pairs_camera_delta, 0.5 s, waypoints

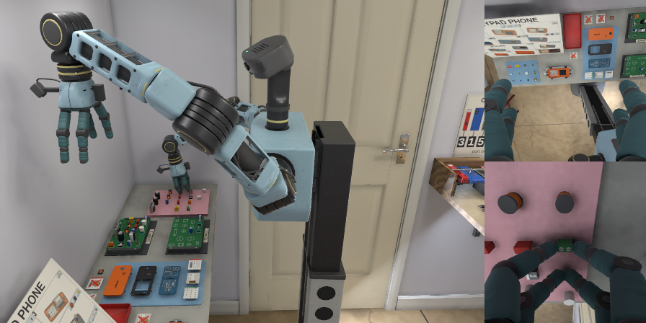R -259 123 1671, 20 89 40, -2 -41 91, 15, tips 18 -16 131, 19 15 131, -19 6 131, -19 -8 131. L -317 -36 771, 1 91 41, 5 -41 91, 112, tips 19 66 131, 19 -66 131, -19 -66 131, -19 66 131. Base. Camera 813, 0 -91 -41

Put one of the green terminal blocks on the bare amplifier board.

R: position x=+0 y=-17 z=-8 rotation rx=+0.0 ry=-0.7 rz=-0.3 grip=-15 thumb thumb_x=+0 thumb_y=+8 thumb_z=-3 index index_x=+0 index_y=-12 index_z=-4 middle middle_x=+0 middle_y=-12 middle_z=-6 ring ring_x=+0 ring_y=+11 ring_z=-5 | L: position x=+0 y=+0 z=+0 rotation rx=+0.1 ry=+0.0 rz=+0.1 | base forward=+0 left=+0 turn_left=+0.0
